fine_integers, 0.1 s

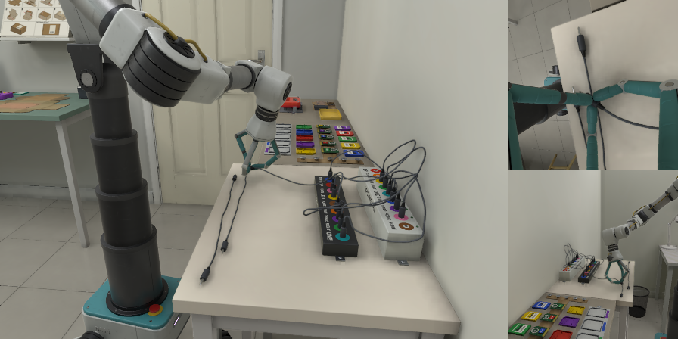R 344 127 12, -30 20 -93, 78 -51 -36, 6, tips 0 -8 161, 8 2 167, -11 4 166. Base. Camera 611 -817 426, -23 90 -38, 97 25 0
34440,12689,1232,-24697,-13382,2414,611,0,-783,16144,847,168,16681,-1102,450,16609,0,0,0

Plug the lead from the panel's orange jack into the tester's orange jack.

34456,12639,2038,-24692,-13381,2445,0,0,-759,16191,-250,-164,16027,-102,55,16103,6,-8,-1
